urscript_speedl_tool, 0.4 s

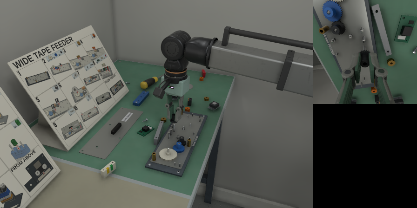R 57 487 777, 0 100 0, -86 0 51, 14. Base. Camera 561, 0 50 87, 100 0 0

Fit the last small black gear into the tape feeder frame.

speedl(in_tool([-0.001, -0.002, 0.020, 0.00, 0.00, 0.00]), a=5)
rq_move(231)
set_base([0.000, 0.000, 0.000])
